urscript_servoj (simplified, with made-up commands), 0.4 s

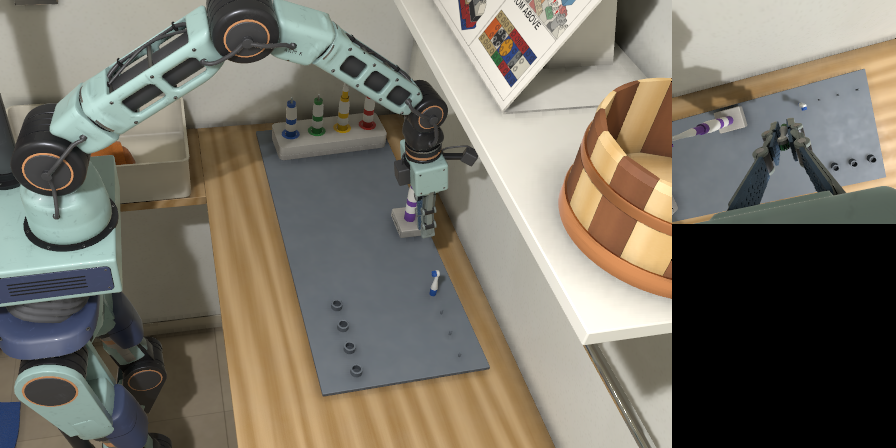R joints 7 48 11 81 -12 42 7, 662 -6 163, 17 0 -98, 0 -100 0, 13. Torso joints 434. Base. Camera 204 -951 1132, 20 69 -69, 97 -22 6
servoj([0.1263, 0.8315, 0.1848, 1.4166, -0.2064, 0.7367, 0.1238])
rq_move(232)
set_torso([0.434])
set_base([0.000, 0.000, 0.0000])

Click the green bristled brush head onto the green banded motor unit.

servoj([-0.0501, 0.7565, 0.1636, 1.4769, -0.2064, 0.7561, 0.2944])
rq_move(255)
set_base([0.000, 0.000, -0.0001])
